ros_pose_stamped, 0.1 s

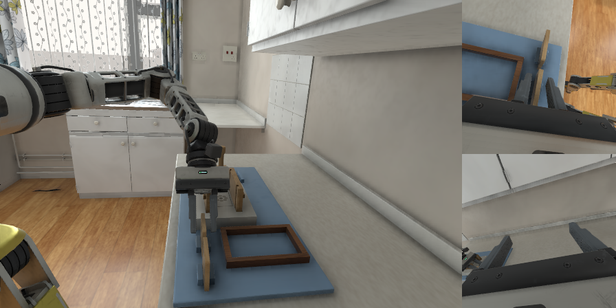R 364 -437 376, 94 33 -7, 33 -94 -3, 110. L 432 107 67, 14 -63 -77, -97 -22 0, 28. Base. Camera 505 -344 370, -5 95 -31, 100 7 5
right_pose: {position: {x: 0.3644, y: -0.4366, z: 0.3760}, orientation: {x: -0.722, y: -0.115, z: -0.671, w: 0.124}}
right_gripper: {position: 0.1100}
left_pose: {position: {x: 0.4317, y: 0.1067, z: 0.0668}, orientation: {x: 0.735, y: -0.586, z: 0.267, w: 0.212}}
left_gripper: {position: 0.0284}
base: {forward: 0.0000, left: 0.0000, turn_left: 0.000}

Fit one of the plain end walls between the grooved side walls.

left_gripper: {position: 0.0004}
